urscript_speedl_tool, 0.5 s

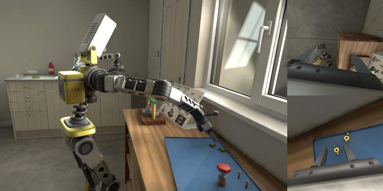R 415 481 969, 59 81 0, 0 0 -100, 49. L -233 265 1659, 0 100 0, 100 0 1, 110. Base. Camera 546, 1 24 97, 100 -3 0

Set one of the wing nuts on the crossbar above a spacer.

speedl(in_tool([-0.034, -0.004, 0.043, -0.15, 0.00, 0.21]), a=5) # right
rq_move(163) # right
speedl(in_tool([0.000, 0.000, 0.000, 0.00, 0.00, 0.00]), a=5) # left
rq_move(0) # left
set_base([0.000, 0.000, 0.000])
